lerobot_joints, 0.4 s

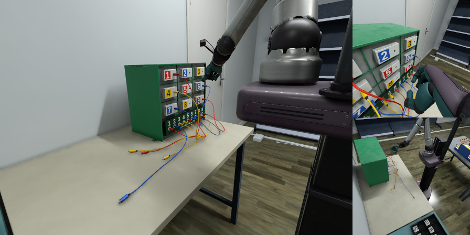R joints 72 28 47 130 43 -29 -6, 466 -227 319, 50 13 -86, 33 -94 5, 11, tips 17 28 107, 17 66 108, 7 43 74, -10 41 66, -21 39 59. Torso joints 865. Base. Camera -9 576 418, 61 -73 -31, -77 -63 -3
{"j1.pos": 72.1, "j2.pos": 28.2, "j3.pos": 46.6, "j4.pos": 130.1, "j5.pos": 42.7, "j6.pos": -29.5, "j7.pos": -5.9, "grip.pos": 12, "thumb_x.pos": 17.2, "thumb_y.pos": 28.2, "thumb_z.pos": 106.6, "index_x.pos": 17.4, "index_y.pos": 65.9, "index_z.pos": 107.8, "middle_x.pos": 6.6, "middle_y.pos": 43.2, "middle_z.pos": 73.7, "ring_x.pos": -9.9, "ring_y.pos": 40.6, "ring_z.pos": 65.6, "little_x.pos": -21.1, "little_y.pos": 38.7, "little_z.pos": 59.4, "t1.pos": 865.4, "forward.pos": 0.0, "left.pos": 0.0, "turn_left.pos": 0.0}

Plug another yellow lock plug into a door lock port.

{"j1.pos": 62.8, "j2.pos": 27.8, "j3.pos": 55.7, "j4.pos": 139.5, "j5.pos": 39.8, "j6.pos": -36.0, "j7.pos": -2.1, "grip.pos": 12, "thumb_x.pos": 17.0, "thumb_y.pos": 28.1, "thumb_z.pos": 106.7, "index_x.pos": 17.2, "index_y.pos": 66.1, "index_z.pos": 108.3, "middle_x.pos": 6.6, "middle_y.pos": 43.3, "middle_z.pos": 73.8, "ring_x.pos": -9.9, "ring_y.pos": 40.6, "ring_z.pos": 65.6, "little_x.pos": -20.8, "little_y.pos": 38.6, "little_z.pos": 59.4, "t1.pos": 864.9, "forward.pos": 0.1, "left.pos": 0.0, "turn_left.pos": 0.0}
